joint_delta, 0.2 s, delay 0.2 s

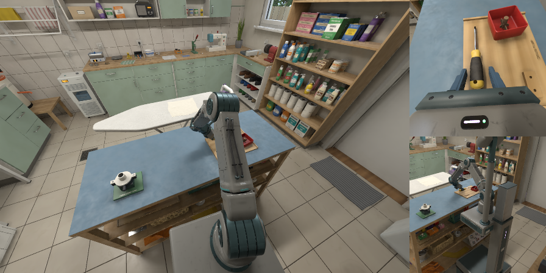R joints 12 52 15 93 -73 60 -45, 632 -174 39, 6 -70 -71, -100 -9 -1, 50. Torso joints 553. Base. Head -18 44. Camera 2 125 708, 68 -22 -70, -30 -95 0

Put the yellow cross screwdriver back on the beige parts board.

R508407514555538518464500 B500500500
